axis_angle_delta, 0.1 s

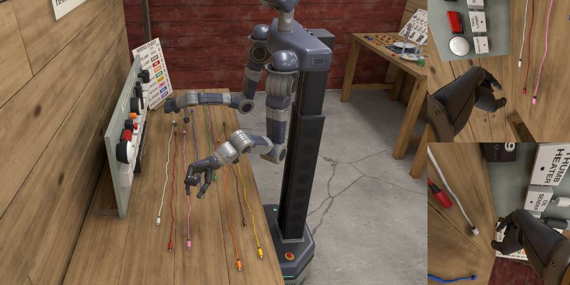R 531 -299 895, -2 -76 -64, 100 -3 0, 13, tips 15 27 125, 15 66 125, 6 44 74, -10 40 66, -22 39 59. L 420 491 973, 33 69 -65, -90 43 0, 13, tips 15 -27 124, 15 -66 125, 6 -44 74, -10 -40 66, -21 -39 60. Base. Camera 408 1407 1733, -5 -85 -52, -100 6 0

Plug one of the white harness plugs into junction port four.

right position: 0.0 0.0 -2.0; rotation: 0.94 0.20 0.28 0.1; gripper: 1.2; thumb: 0.0 0.1 0.0; index: 0.0 0.0 0.0; middle: 0.0 0.0 0.0; ring: 0.0 0.0 0.0; little: 0.0 0.0 0.0
left position: 0.0 0.0 0.0; gripper: 1.3; thumb: 0.0 0.0 0.0; index: -0.1 0.0 0.0; middle: 0.0 0.0 0.1; ring: 0.0 0.0 0.0; little: 0.0 0.0 0.0
base: 0.0 0.0 0.0
